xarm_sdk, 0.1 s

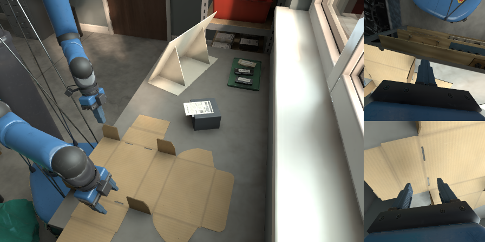R 575 -192 53, 10 16 -98, -18 97 14, 64. L 327 59 58, 22 -11 -97, -18 97 -15, 0. Base. Camera 939 -391 738, -34 62 -71, 88 48 0
right.set_servo_cartesian([575.0, -192.0, 53.2, 172.1, 7.3, -170.5])
right.set_gripper_position(578)
left.set_servo_cartesian([326.8, 58.6, 57.5, -171.3, 11.4, -167.9])
left.set_gripper_position(0)
base.move(0.0, 0.0, 0.0)

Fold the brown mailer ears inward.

right.set_servo_cartesian([561.2, -183.7, 40.0, 177.5, 5.4, -169.9])
right.set_gripper_position(831)
left.set_servo_cartesian([322.6, 35.3, 45.5, -177.9, 8.9, -169.1])
base.move(0.1, 0.0, 0.0)
